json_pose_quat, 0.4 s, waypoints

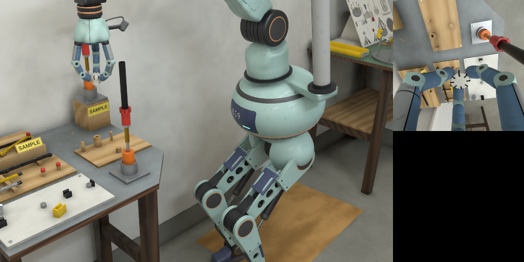R 574 92 266, 0 -1 -100, 42 91 -1, 23, tips 0 -16 146, 17 11 146, -19 10 146. Camera 934 1225 669, -45 -78 -44, -86 50 0
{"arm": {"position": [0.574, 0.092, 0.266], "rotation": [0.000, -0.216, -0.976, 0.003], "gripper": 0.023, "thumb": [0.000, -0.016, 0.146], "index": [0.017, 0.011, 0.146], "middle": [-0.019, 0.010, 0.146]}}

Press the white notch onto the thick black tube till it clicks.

{"arm": {"position": [0.559, 0.136, 0.344], "rotation": [-0.004, -0.216, -0.976, 0.006], "gripper": 0.009, "thumb": [0.000, 0.004, 0.135], "index": [-0.007, -0.004, 0.131], "middle": [0.008, -0.003, 0.130]}}
